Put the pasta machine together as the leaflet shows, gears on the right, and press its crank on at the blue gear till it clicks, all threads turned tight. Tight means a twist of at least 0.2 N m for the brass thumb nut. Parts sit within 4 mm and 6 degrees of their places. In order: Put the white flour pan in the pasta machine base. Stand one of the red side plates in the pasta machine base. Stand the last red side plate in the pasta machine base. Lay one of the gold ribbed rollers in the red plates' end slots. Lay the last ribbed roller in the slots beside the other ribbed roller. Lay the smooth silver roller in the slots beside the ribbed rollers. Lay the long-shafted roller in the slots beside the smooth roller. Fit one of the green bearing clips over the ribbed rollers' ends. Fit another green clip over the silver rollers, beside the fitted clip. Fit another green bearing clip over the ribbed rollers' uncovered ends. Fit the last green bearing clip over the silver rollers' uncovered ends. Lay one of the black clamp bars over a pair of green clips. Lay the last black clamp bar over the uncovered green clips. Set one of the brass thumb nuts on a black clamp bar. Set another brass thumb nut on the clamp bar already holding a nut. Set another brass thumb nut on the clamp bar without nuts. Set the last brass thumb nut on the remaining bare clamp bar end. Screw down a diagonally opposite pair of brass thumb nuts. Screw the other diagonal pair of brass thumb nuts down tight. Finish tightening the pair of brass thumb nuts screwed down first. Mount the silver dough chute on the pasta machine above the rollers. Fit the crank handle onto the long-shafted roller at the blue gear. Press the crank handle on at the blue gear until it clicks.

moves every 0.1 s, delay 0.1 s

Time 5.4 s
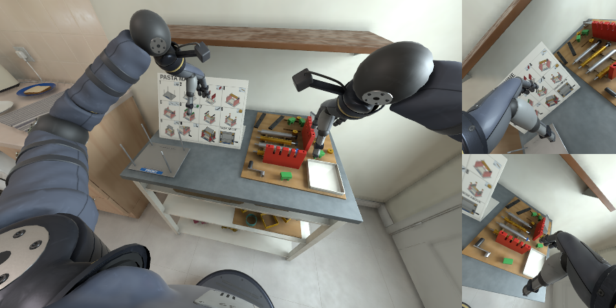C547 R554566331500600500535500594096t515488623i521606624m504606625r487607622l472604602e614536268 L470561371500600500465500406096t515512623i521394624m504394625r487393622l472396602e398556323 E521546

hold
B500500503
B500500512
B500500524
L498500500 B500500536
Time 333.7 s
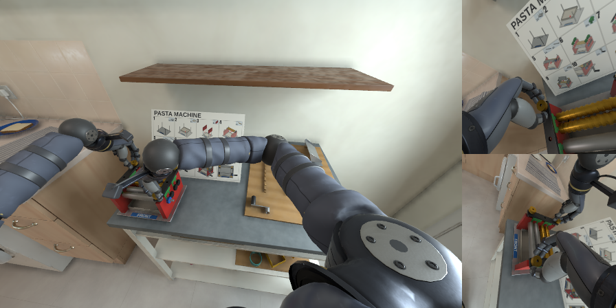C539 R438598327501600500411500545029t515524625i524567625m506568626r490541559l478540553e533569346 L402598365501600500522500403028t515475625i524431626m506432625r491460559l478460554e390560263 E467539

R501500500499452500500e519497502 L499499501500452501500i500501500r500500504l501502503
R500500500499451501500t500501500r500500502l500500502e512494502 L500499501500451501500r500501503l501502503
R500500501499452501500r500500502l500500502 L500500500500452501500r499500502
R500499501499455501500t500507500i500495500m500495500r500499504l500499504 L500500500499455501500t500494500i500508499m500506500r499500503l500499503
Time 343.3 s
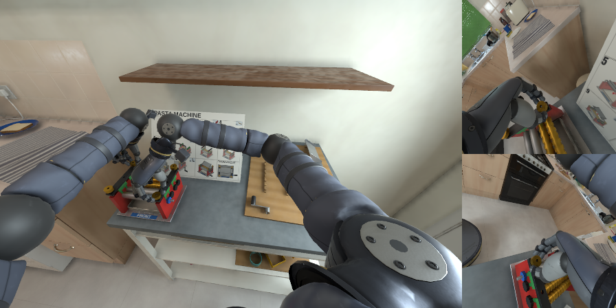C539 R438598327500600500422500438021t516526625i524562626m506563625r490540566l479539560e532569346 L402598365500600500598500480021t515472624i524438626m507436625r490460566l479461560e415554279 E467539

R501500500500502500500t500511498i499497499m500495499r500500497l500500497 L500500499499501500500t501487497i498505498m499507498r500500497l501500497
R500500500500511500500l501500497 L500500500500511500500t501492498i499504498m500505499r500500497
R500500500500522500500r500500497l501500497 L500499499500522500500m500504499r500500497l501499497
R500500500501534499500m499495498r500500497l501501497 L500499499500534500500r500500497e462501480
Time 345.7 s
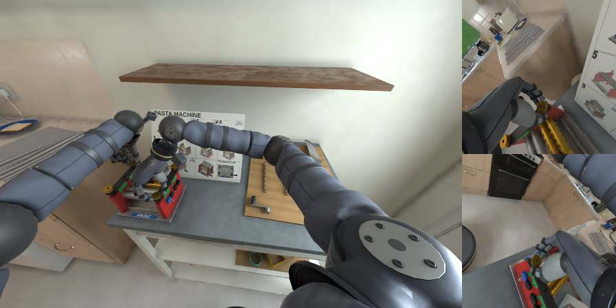C539 R438599327500600500419500441021t515527625i524563626m506563626r491540566l479539559e532570345 L401599365500600500597500475021t515473625i524437626m506437626r490460566l479461559e412555278 E467539

R500499499500495500500t500504499i499498500m500497499 L500499499t501496499i500502499m500502499
R500500499t500508497i499497498m500496497r500500499l500500499 Lt501491498i499503498m500504497r500500498l500500499
Rt500512496i499495498m500495497r500500497l500500497 Lt501487497i499504498m499505497r500500497l500500497
Rt500511497i499496499l501500497 Lt500490498m500504498r500500497l501500497
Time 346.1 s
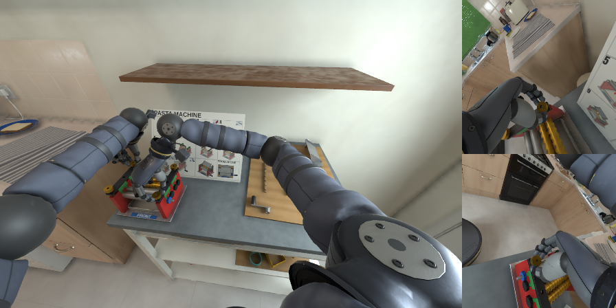C539 R438599327500600500422500438019t515528625i524562625m506562626r491540565l479539559e531570345 L401598365500600500598500480019t515472624i524438625m507438625r490460565l479461559e415554279 E467539

Rt500508498i499497499m500496498r500500497 Lt500493499r500500497l501499497
Rr500500497l501501498 Lr500500497
R500498499l500500498 Lr500500497l500500498
Rr499500497l500500498 Lt500492498i499504499r500500497l500500498
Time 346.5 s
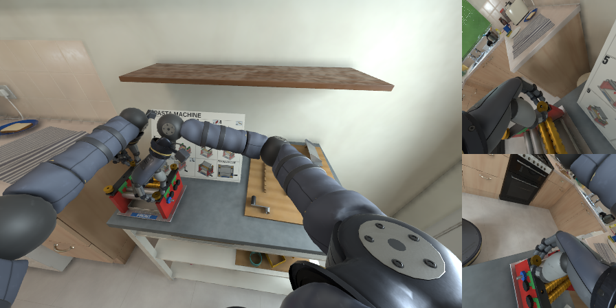C539 R438599327500600500422500438019t515529624i524562625m506562625r491540561l479540555e531570345 L401598365500600499598500480019t515472624i524438625m507438625r490460561l479460555e415554279 E467539

hold
Rr500501498l500501498 Lr500499498l500499498
hold
R500499499500507500500e507494502 L500499499501507500500
R500499499500519500500t499508498r499501499l500501499 L500499499501519500500r500499499l500499499e472501487
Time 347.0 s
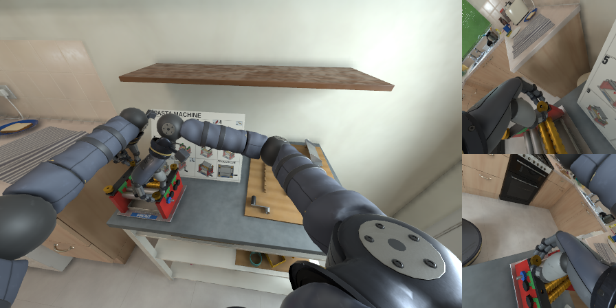C539 R438599327500600500421500439019t515528624i524562625m506562625r490541558l479541552e532569345 L401598365500600500598500479019t515472624i524438625m507438625r490459558l478459552e413555278 E467539

R500499499500531500500 L500499499500531500500
R500499499500540500500e514500501 L500499499500540500500
R500499499500546500500t502509498r500501499 L500499499500546499500t499491497i499505498r499499499
R500499499500548500500t502510498i499496499m500494498l500500499 L500500499500548499500t499490497i499506498m499505498e467504474
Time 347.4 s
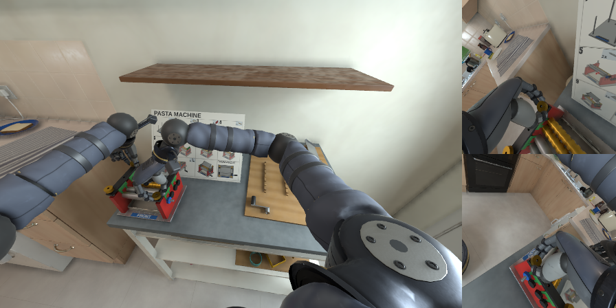C539 R438599327500600500403500476019t513529624i524562625m506562625r490542557l478541552e537568346 L401599365500600500581500441019t516472624i524438626m507438625r490459557l478458552e401556272 E467539

R500499499500548500500t503511497r500501499e488500499 L500500499500549500500i499507498m499506498r500499499
R500499499500547500500i499495499r500501499 L500499499500547500500r500499499l500500499
R500499499500545500500 L500499499500544499500e492506492
R500498499501537500500t501505499i500498499m500497499 L500499499501537499500t500496499i499503499m500503499
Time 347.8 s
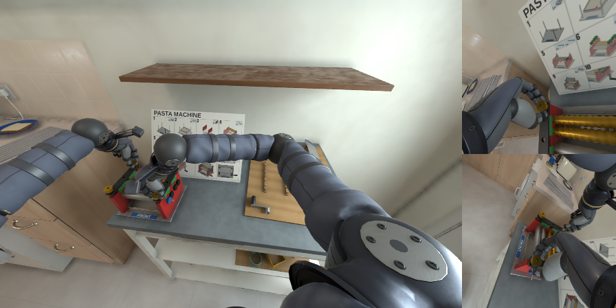C539 R438599327500600499411500545018t514529624i524562625m506563626r490543556l478542551e534569346 L401599365499600499523499403018t515471624i524438625m506438626r490457556l478458551e390558263 E467539

R500498499501527499500t499500500i500501500m500501500r500499500 L499499499501527499500t501500500i500499500m501500500r500501501l500500501
R500499499500511499500t500499500i500502500m500502500 L500499499501511499500t500502500i500498500m500498500
R500500499500494499500t500497500i500503500m500503500 L501499499500494499500t499503500i500498500m500497500
R501500499500478499500t501496500i500504500m500504500 L501500499499478500500t499503500i500498500m500497500e498500497
